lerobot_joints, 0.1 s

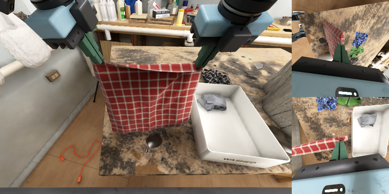R joints 144 39 -84 113 -78 97 -107, 450 -147 334, 34 2 -94, 6 -100 0, 2. L joints 151 38 -91 110 111 -88 152, 448 125 347, 28 -14 -95, 94 -17 30, 2. Torso joints 425. Base. Head 0 47. Camera 183 0 483, 68 0 -73, 0 -100 0
{"right_j1.pos": 144.5, "right_j2.pos": 38.9, "right_j3.pos": -84.3, "right_j4.pos": 113.3, "right_j5.pos": -77.8, "right_j6.pos": 96.6, "right_j7.pos": -107.4, "right_grip.pos": 2, "left_j1.pos": 150.7, "left_j2.pos": 38.2, "left_j3.pos": -90.7, "left_j4.pos": 109.6, "left_j5.pos": 110.7, "left_j6.pos": -88.1, "left_j7.pos": 152.2, "left_grip.pos": 2, "t1.pos": 424.9, "forward.pos": 0.0, "left.pos": 0.0, "turn_left.pos": 0.0, "pan.pos": 0.0, "tilt.pos": 47.0}

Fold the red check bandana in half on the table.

{"right_j1.pos": 142.5, "right_j2.pos": 38.5, "right_j3.pos": -86.0, "right_j4.pos": 111.1, "right_j5.pos": -80.7, "right_j6.pos": 94.9, "right_j7.pos": -109.8, "right_grip.pos": 0, "left_j1.pos": 148.4, "left_j2.pos": 37.2, "left_j3.pos": -91.8, "left_j4.pos": 107.3, "left_j5.pos": 108.0, "left_j6.pos": -86.7, "left_j7.pos": 150.4, "left_grip.pos": 1, "t1.pos": 424.8, "forward.pos": -0.1, "left.pos": 0.0, "turn_left.pos": 0.0, "pan.pos": 0.0, "tilt.pos": 47.2}
